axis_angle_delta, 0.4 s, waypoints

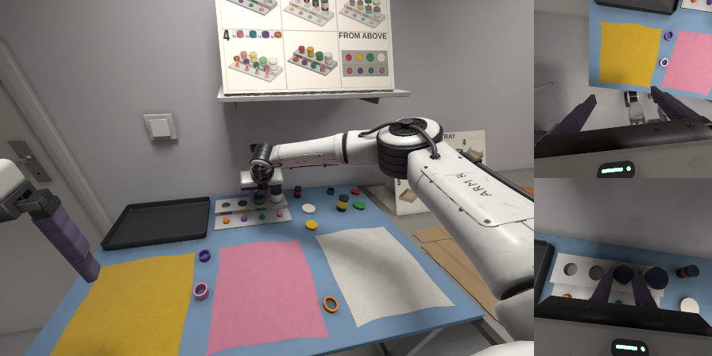R 687 -252 46, 48 -13 -87, -26 -97 0, 39. L 398 189 240, 0 0 -100, 0 -100 0, 128. Base. Head -25 32. Camera 151 -38 490, 77 -36 -53, -42 -91 0

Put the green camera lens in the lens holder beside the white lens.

right position: 0.0 0.0 -0.2; gripper: 5.4
base: 0.0 0.0 0.0
head: 0.1 0.2
